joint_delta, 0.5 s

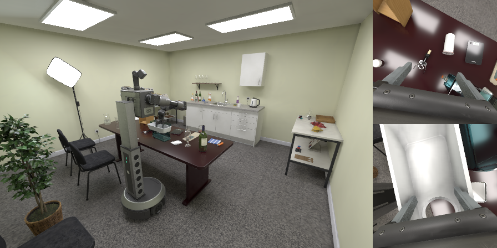R joints 75 14 -106 134 -68 -34 117, 297 -45 1017, 3 31 -95, 100 -9 0, 92. L joints 106 63 -104 104 -75 -11 -38, 557 472 1191, 37 8 -93, 21 -98 0, 110. Torso joints 932. Base. Camera -958 -1449 1634, 76 58 -29, 61 -79 -1

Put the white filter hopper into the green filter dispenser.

R561331563355484602549503
